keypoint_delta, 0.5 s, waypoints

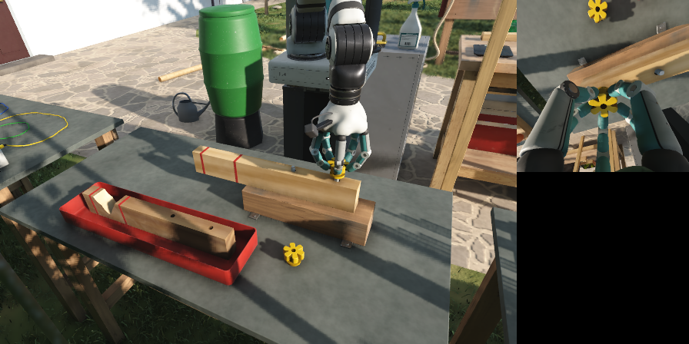R 157 396 605, 0 100 0, 22 0 97, 40, tips 0 -23 146, 25 -8 146, 18 25 146, -18 25 146, -25 -8 146. Base. Camera 584, -3 56 83, 100 6 0

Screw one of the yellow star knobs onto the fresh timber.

R501504499504500515497500486t500509496i487509494m491487494r509487493l513508493 B500500500
